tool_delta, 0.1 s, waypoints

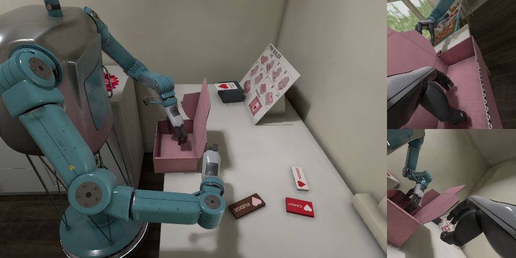R 67 563 556, 11 64 76, 9 -77 64, 30, tips 15 24 125, 21 70 125, 4 69 125. L -64 653 783, 0 100 0, -58 0 81, 66, tips 15 -6 124, 21 -87 126, 4 -88 125. Base. Camera 1446, 1 61 79, 100 -2 0

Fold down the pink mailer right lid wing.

R503504505500500500499t500500500i500500501 L501501530501500500499t500500500i500500500m500500500 B500500500
